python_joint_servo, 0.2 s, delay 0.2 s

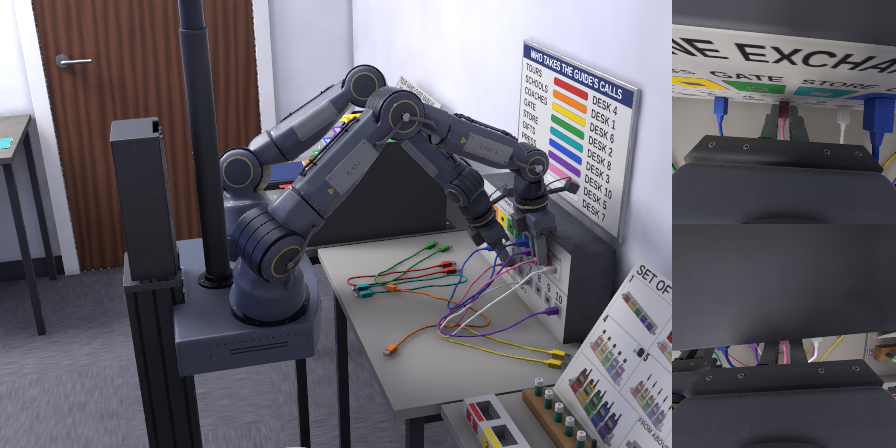R joints -26 59 -33 63 7 54 5, 643 -131 159, 19 -1 -98, -1 -100 1, 14. L joints -19 62 -2 79 -60 28 64, 639 29 80, 48 0 -88, 0 -100 0, 14. Torso joints 531. Base. Camera -91 -1559 938, 18 90 -40, 98 -21 -3
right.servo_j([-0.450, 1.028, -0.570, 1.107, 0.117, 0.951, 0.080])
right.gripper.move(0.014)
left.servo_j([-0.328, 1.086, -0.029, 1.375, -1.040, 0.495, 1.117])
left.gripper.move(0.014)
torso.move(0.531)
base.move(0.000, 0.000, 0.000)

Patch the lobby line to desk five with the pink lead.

right.servo_j([-0.460, 1.011, -0.572, 1.146, 0.117, 0.899, 0.080])
right.gripper.move(0.000)
left.servo_j([-0.343, 1.080, -0.054, 1.393, -1.059, 0.465, 1.152])
left.gripper.move(0.000)
base.move(0.001, 0.000, 0.000)
